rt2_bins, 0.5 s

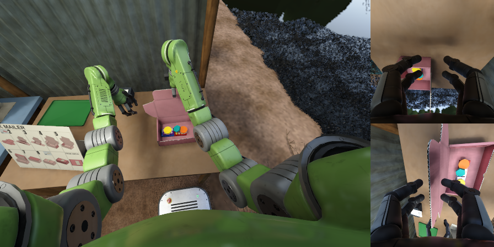R 622 -37 310, 29 -1 -96, -96 0 -29, 36, tips 18 -26 146, 18 26 147, -18 26 147, -18 -26 147. L 624 234 188, -3 -29 -96, 100 -1 -3, 44, tips 18 30 147, 18 -30 146, -18 -30 147, -18 30 146. Base. Camera 103 -8 812, 52 -7 -85, -14 -99 0

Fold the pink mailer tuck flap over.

0 128 128 128 128 128 128 218 128 135 128 128 122 128 128 122 128 128 135 128 128 128 128 128 128 128 167 128 128 128 128 128 128 128 128 128 128 128 128 128 128 128
